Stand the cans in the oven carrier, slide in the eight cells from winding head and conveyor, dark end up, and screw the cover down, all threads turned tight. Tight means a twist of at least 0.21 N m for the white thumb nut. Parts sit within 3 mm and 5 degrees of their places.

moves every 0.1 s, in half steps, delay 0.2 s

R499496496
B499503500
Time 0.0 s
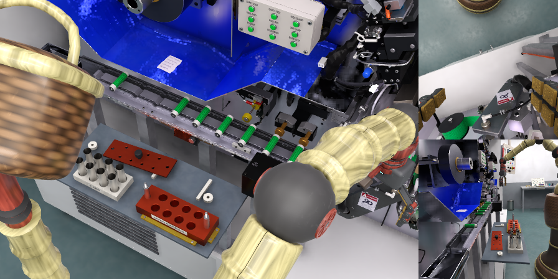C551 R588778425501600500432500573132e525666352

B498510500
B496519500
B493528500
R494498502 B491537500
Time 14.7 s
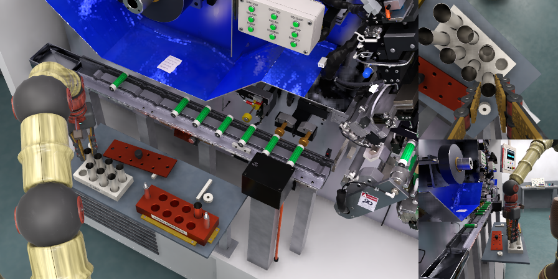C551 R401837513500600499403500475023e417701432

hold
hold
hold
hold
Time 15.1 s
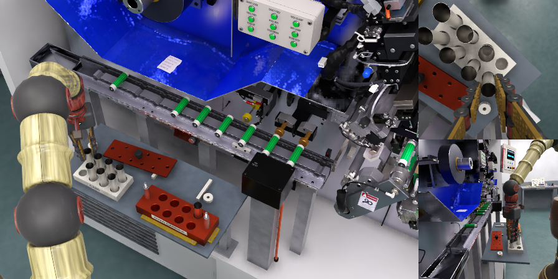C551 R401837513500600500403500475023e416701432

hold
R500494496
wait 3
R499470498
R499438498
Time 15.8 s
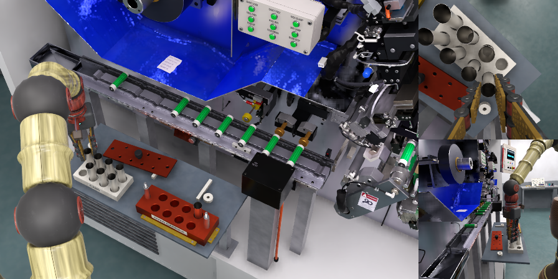C551 R401837512500600500403500475023e417701432

R499410498
R504402494
R515400488
R531410475498500501500
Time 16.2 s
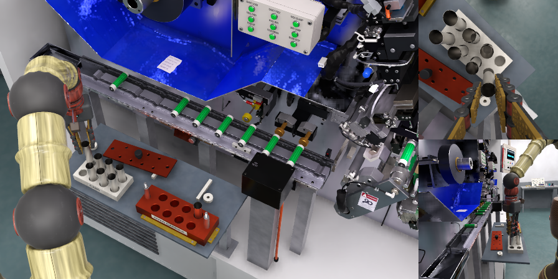C551 R401823512500600501403500475023e418692426

R559442454
R585474436
R596492427
R596494427
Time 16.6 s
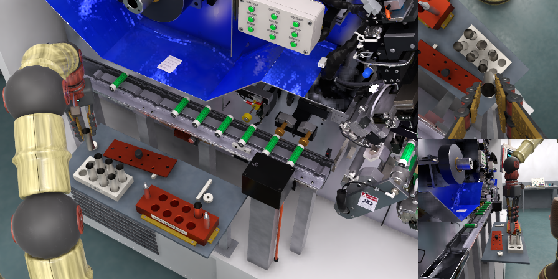C551 R411808505500600501403500475023e425680416

R594498428
R594498428
R597496429
R596496427
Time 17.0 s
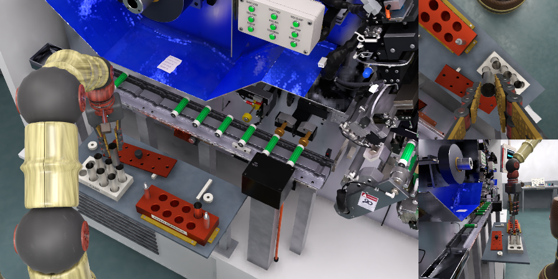C551 R432808490499600501403499475023e434672406

R596496427
R596496427
R596496427
R595498429
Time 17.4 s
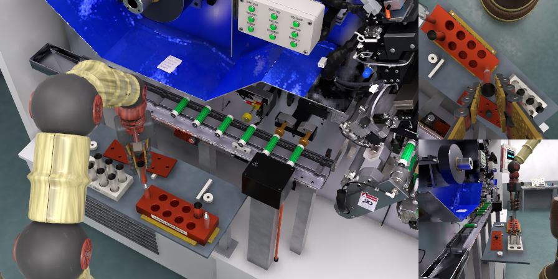C551 R453808475499600501403499475023e443667396

R593504430
R588516432
R563548452
R533578475
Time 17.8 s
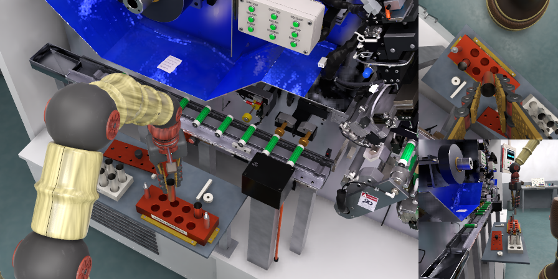C551 R474809460499600501403499475023e451665389

R510582492499498498500
R502562499
R499530496
R500506496
